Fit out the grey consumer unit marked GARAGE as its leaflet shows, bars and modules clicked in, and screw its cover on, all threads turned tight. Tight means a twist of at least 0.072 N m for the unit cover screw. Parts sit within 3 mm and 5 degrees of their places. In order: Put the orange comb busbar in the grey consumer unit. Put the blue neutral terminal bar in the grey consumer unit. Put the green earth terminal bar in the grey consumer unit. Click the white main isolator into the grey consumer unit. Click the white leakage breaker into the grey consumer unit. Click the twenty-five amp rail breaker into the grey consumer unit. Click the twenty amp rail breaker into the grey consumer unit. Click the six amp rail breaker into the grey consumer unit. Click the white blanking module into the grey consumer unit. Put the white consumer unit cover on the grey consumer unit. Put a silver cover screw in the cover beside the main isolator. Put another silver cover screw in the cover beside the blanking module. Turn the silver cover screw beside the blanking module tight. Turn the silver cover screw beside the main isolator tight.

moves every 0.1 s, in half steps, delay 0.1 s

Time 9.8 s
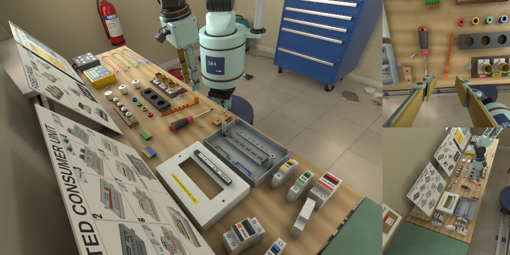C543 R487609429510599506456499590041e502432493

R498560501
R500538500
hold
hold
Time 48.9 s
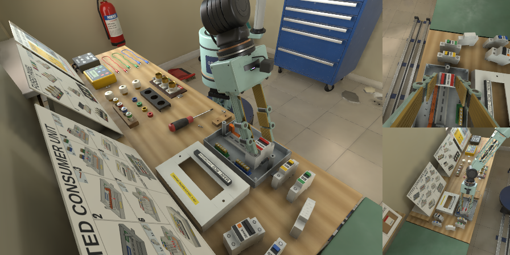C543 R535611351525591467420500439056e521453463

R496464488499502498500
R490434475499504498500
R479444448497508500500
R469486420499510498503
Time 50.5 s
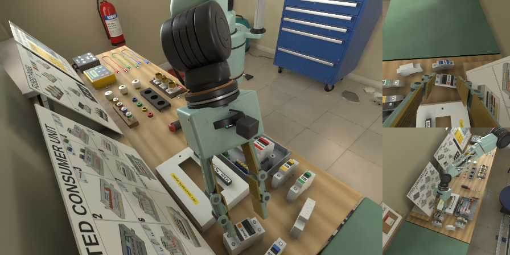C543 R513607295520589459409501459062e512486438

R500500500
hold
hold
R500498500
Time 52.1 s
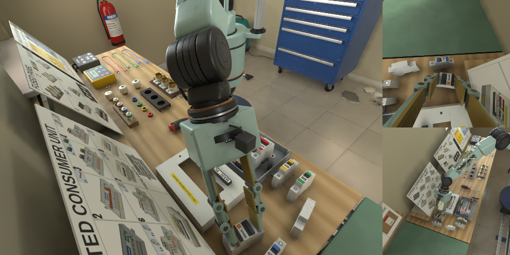C543 R513614295519588457409499459046e512489437

R500500500500500500484
hold
hold
hold
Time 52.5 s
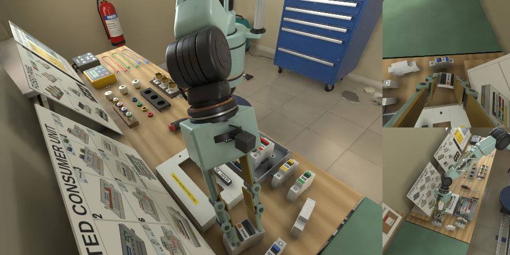C543 R513614295519588457409499459044e512489437

hold
hold
R502458512
R506420526500496500500
R511412558500494500500
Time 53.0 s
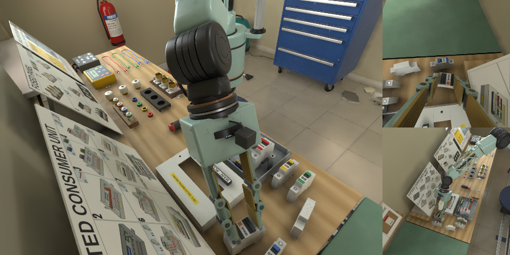C543 R514606297519588456409499458044e512483441

R515446583503490500500
R521466599502490499500
R520464605504490499500
R523470605507488499500
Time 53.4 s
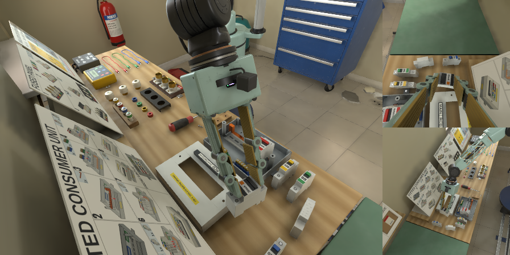C543 R517597314521587455411498454044e513468451

R522472603507488499500
R522472603506488498500
R522470603504488499500
R523470602504488499500
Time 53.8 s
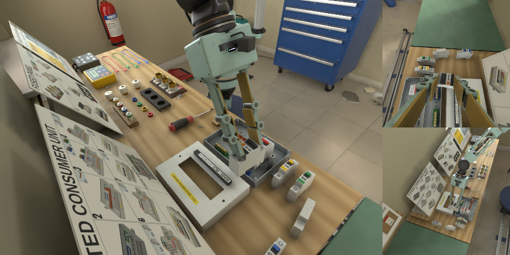C543 R521591338525587457415498447044e515448469

R523474602507488499500
R523492595507488499500
R524514581506490498500
R521548545
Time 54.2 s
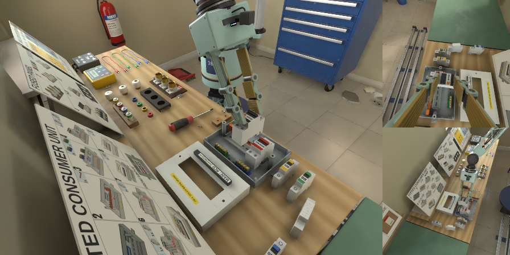C543 R526589358527587460419498441044e516438481

R516574513504496499500
R509584492
R507566492
R502536496
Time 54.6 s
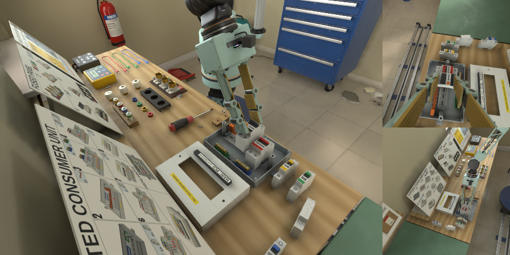C543 R528604359529588462420500439044e516445472

hold
hold
hold
R502512499
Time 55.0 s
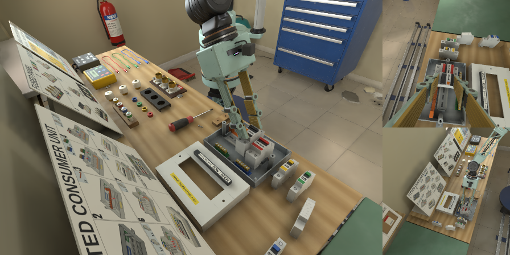C543 R528606359528588462420500440044e516446472

R502522499
R503524497499500498500
R503516500
R500512500
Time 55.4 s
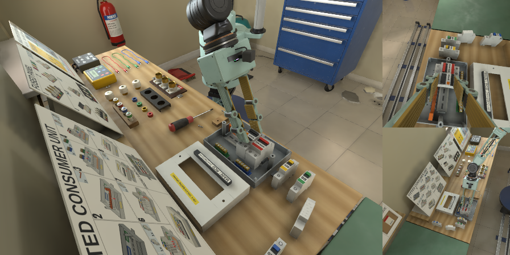C543 R529610358529588462420500440044e516447469

R500512500
R500512500
R500516500
hold
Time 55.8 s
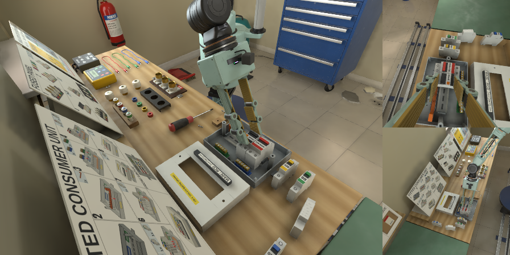C543 R529611358529588461420500440044e515448468

hold
hold
R501520502
R501524502
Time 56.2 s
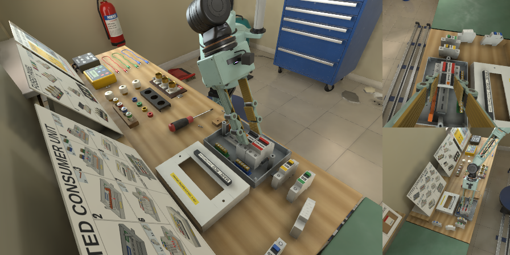C543 R529611359529587461420500440044e515448468

hold
hold
hold
R503524500
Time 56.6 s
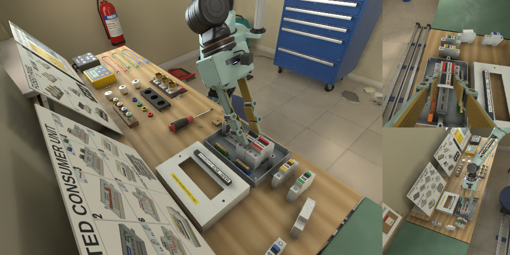C543 R529611359530587461420500440044e515449468

hold
R502528499
R503530500
R503532500
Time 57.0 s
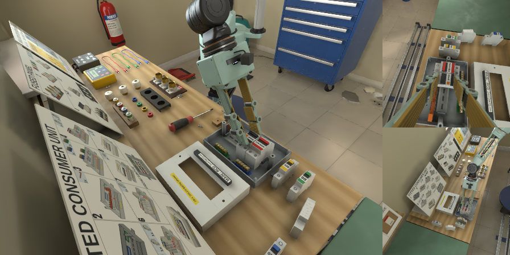C543 R529611358529587461420500440044e515449468

hold
hold
R500514500
R502504499501500502512
R502500499
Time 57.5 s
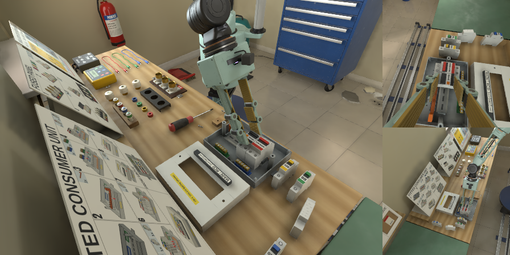C543 R529611358529587461420500440044e515449468

hold
hold
hold
hold
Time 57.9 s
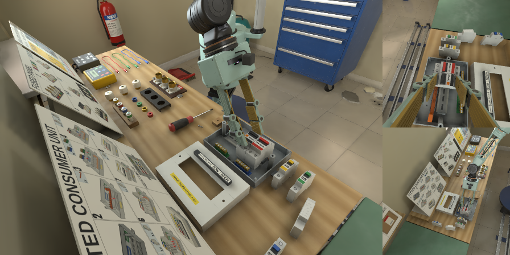C543 R529611358529588462420500440056e516449468

R513476484503500500500
R530456463504502502503
R544464444505502503500
R553488432504502505504
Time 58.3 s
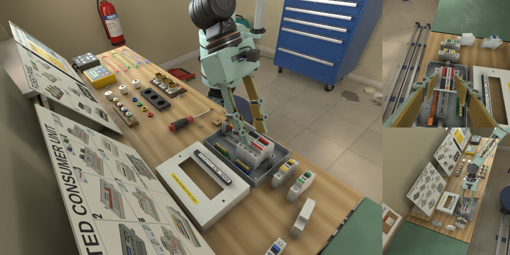C543 R532606355528588463420500440057e518448469

R557502424504502505500
R559502427503502503500
R545518441501502502500
R530532463500502500500
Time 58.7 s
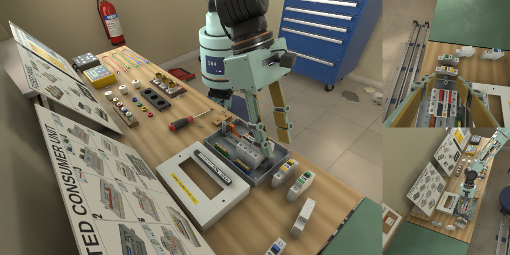C543 R545605338524591467419501441061e528457458

R513522482
R506510495497500500500
hold
hold
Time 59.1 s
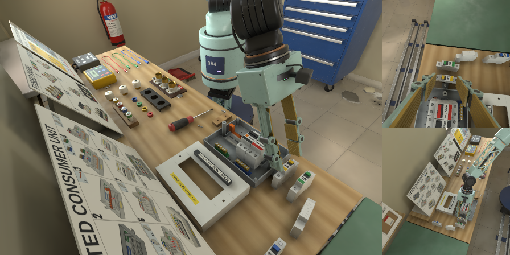C543 R547609335524592468419500442061e529460456

hold
hold
R498512501
R498526501
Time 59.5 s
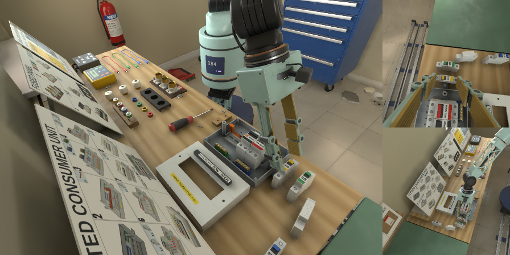C543 R547609335524591467419500442061e529460456

R500532500
R500528500
R500516500
R500508500
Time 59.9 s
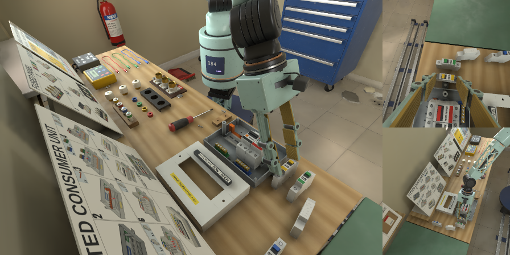C543 R547615335524591467419500441061e529463454

R500500500
R500500500500500500485
hold
hold
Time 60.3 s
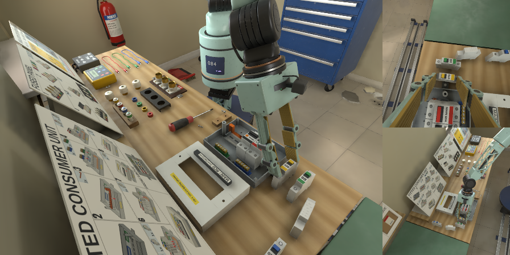C543 R547616335524591467419500442058e529463454

hold
R500500500500500500484
hold
hold
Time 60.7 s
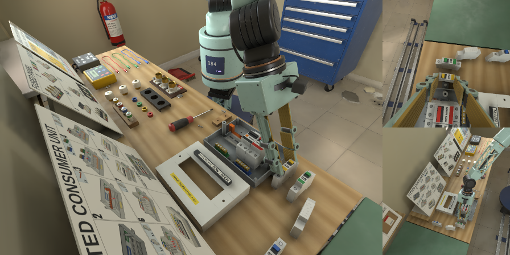C543 R547616335524591467419500442045e529463454

hold
hold
hold
R492456509
R484412518
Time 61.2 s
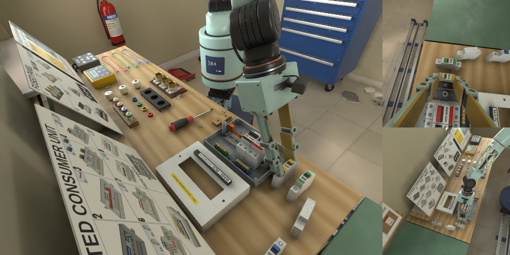C543 R547616335524591467419500442044e529463454

R475386533
R469400541
R457416555502498499500
R447430568500496500500
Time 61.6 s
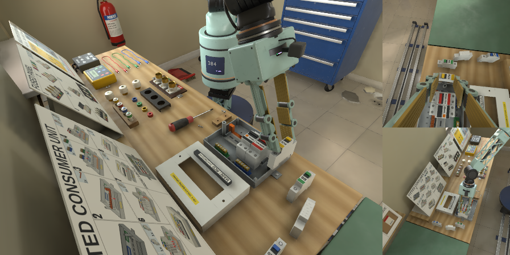C543 R543596341524591466419500442044e526450466

R439458580503496500500
R434484587
R436512583
R442534575
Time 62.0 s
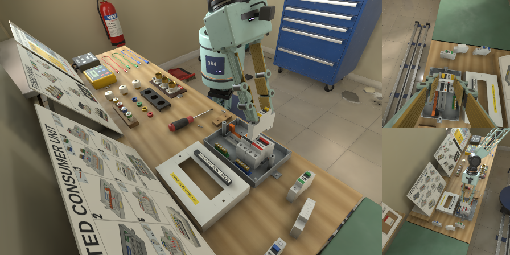C543 R530586357525591465420499440044e520438480

R465564543504498502500
R490584513
R505590493
R507574492
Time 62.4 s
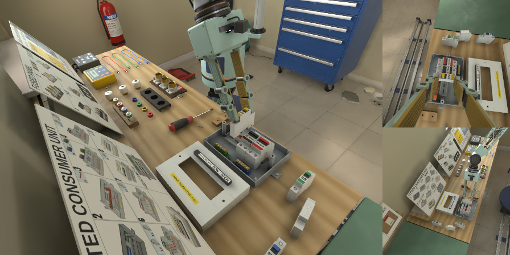C543 R523597366525591467420500440044e515439479

R503540497
hold
hold
hold
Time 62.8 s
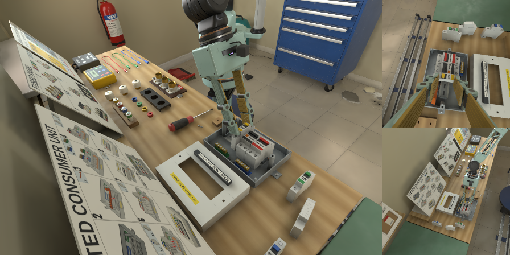C543 R524607366524591467420500440044e515444473

hold
hold
R502512499
R503524497499500498500
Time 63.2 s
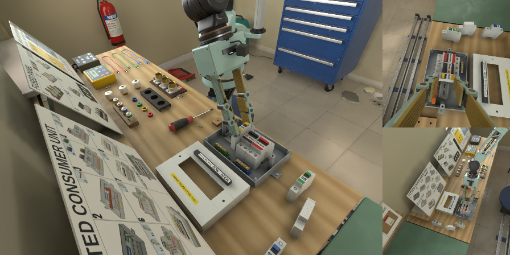C543 R524608366524591467420500440044e515445473

R503526495
R500518497
R500512500
R500512500
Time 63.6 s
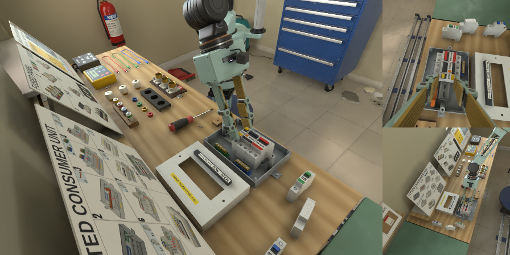C543 R524612365525591467420500440044e514447470

R502516499
R502520499
R502522499
hold
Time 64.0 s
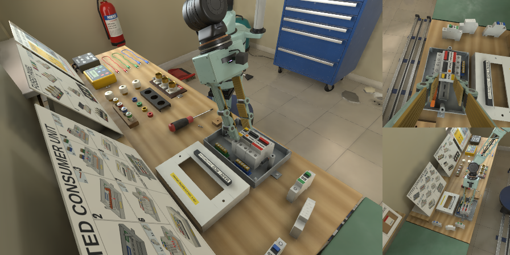C543 R524613365526590466420500440044e514447470

hold
R502526499
R502528499
hold
R502528499
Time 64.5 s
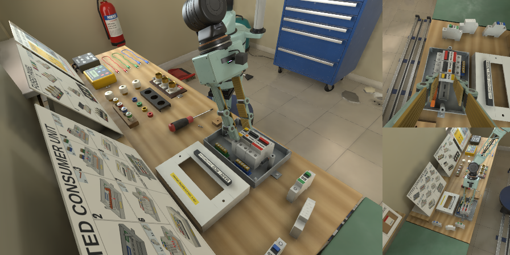C543 R524613365526590466420500439044e514447470

hold
hold
R502514499
R502504499504500502512
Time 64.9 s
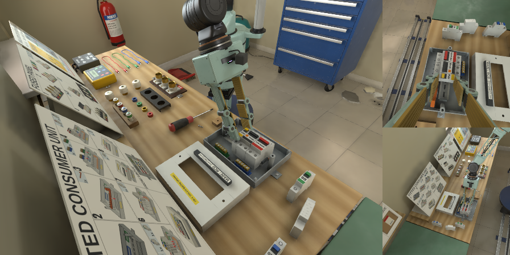C543 R524613365526590466420500439044e514447470

R500500500
hold
hold
hold
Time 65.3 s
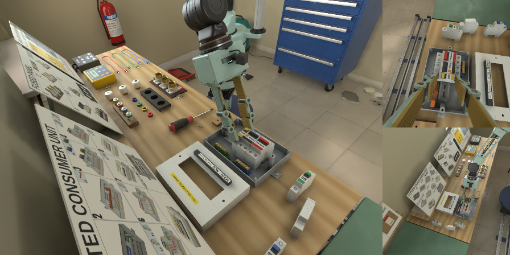C543 R524613365526591467420500440056e514447470

hold
R501462489
R501428473500498500500
R499430444499498498500
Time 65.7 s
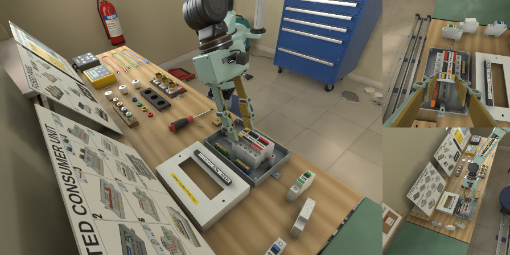C543 R524611364525591467420501439056e515446471

R498468414499498498500
R498496399499498498500
R500500398496498498503
R500502395493498498500
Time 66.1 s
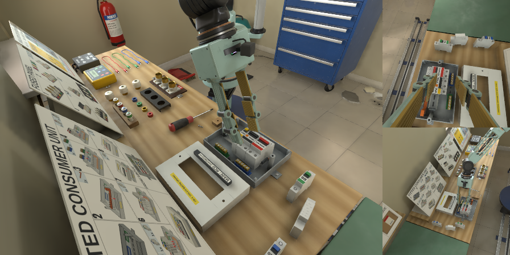C543 R524601349526591468421501438056e515450467

R500504395493498498500
R500504395493498498500
R500506395493498498500
R500506395493498498500
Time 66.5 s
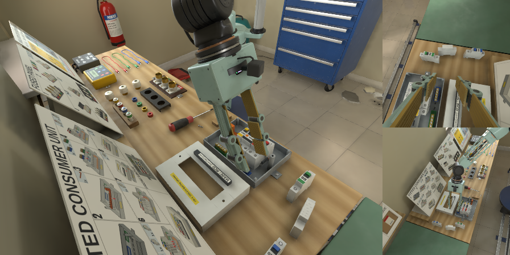C543 R524601324528591468423501436059e514468451

R500504395492498496500
R499506393
R499506393492498496503
R500508398490498498500
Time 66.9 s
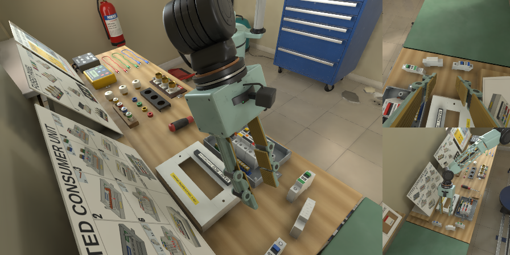C543 R523601305529590468424502435059e513482441

R499512403
R500530430
R500552462493500498500
R500540484
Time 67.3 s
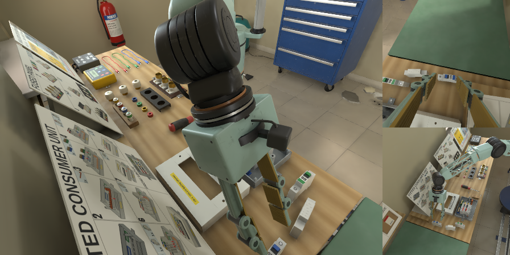C543 R523604286530590468425501434062e512506429

R499516493
hold
hold
hold
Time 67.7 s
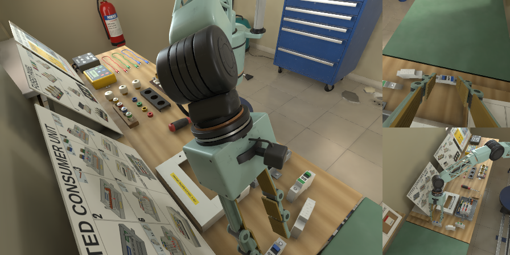C543 R523609284531588465425500433062e511508428

hold
R500512500
R499526498
R499534498
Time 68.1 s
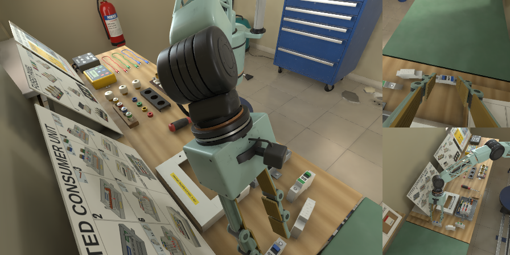C543 R523611285531588465425500434062e511509428

R499528498
R499516498
R499508498500502500500
hold
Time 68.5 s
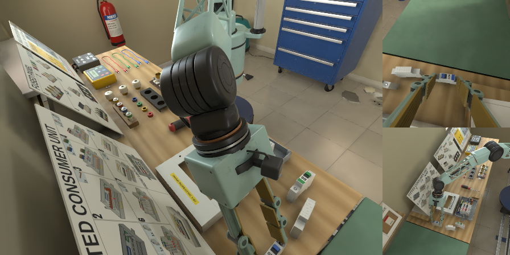C543 R523616284531588465425500434062e511511427

R500500500500500500484
hold
hold
hold
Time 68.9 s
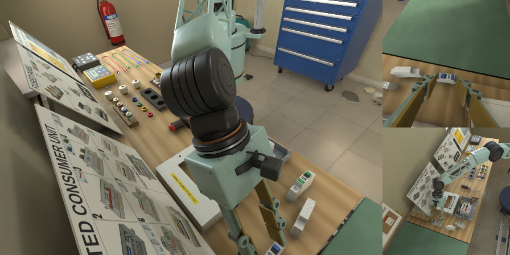C543 R523616284531588465425500434046e511511427

R500500500500500500484
hold
hold
hold
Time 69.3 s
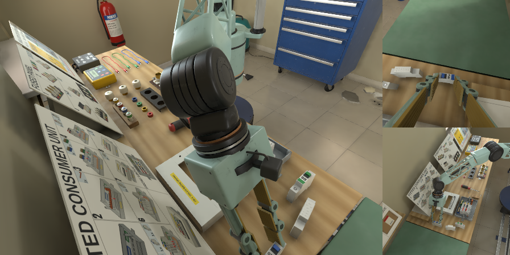C543 R523616284531588465425500434044e511511427

hold
hold
R499458511
R499422527500502500500
R497412557
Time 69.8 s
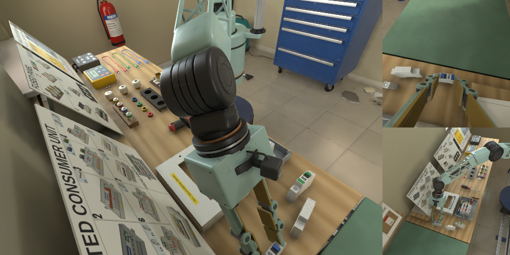C543 R523614284531588465425500434044e511508428

R497446577
R497468592503502500500
R495472602
R496478603506500501500
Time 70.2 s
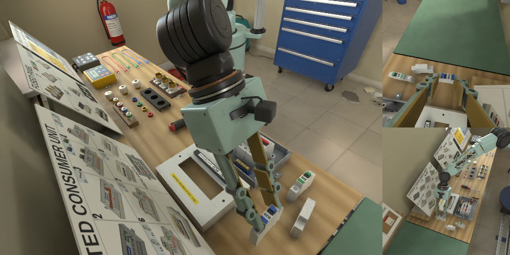C543 R522600302530587461423498436044e512477444

R498482602
R498480602507500499500
R498478602
R498478602506500501500
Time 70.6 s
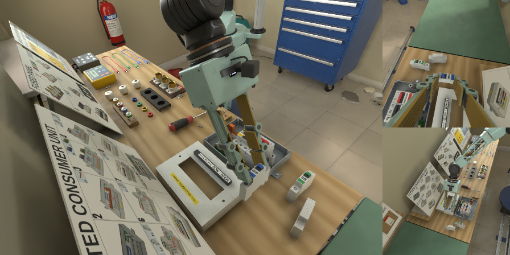C543 R521596321530587461422498437044e512463455

R498480602506500501500
R498480602
R496480601507500499500
R496480601
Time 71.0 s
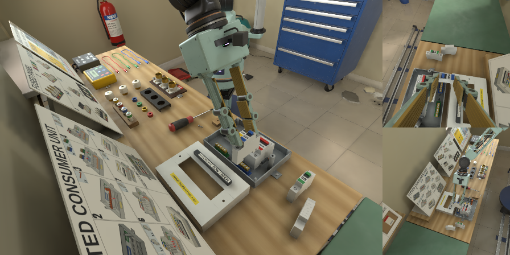C543 R520592344529587461421498438044e512447470

R498482602504500499500
R500500592504500499500
R503524577504500499500
R504556540
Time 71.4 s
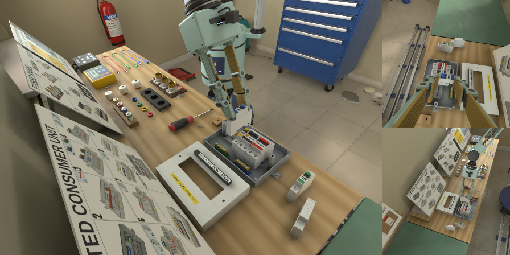C543 R519590367528587460420498440044e512435486

R508574509
R508580491
R508568491
R503538495
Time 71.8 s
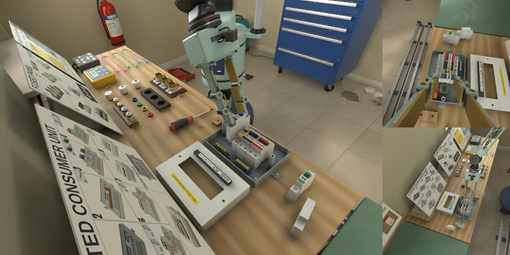C543 R521605370529588463421501439044e511442477

hold
hold
hold
R500510497
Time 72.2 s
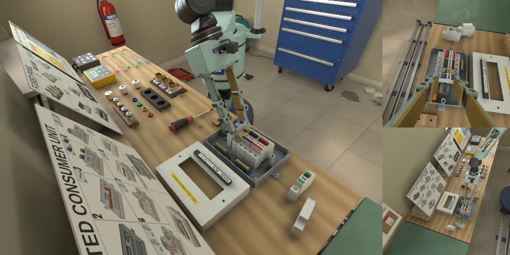C543 R521608369529588462421500439044e511443476

R500518497
R500522497
R502516499
R502514499
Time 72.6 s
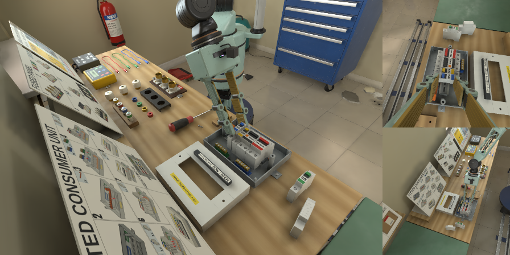C543 R521611369529588462421500439044e511445473

R500514500
R500512500
R500516500
R500518500
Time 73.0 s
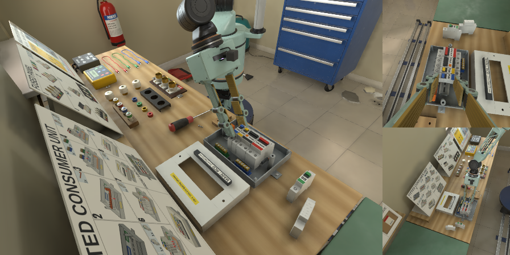C543 R521613369529588462421500439044e510446472

hold
hold
hold
R500508500
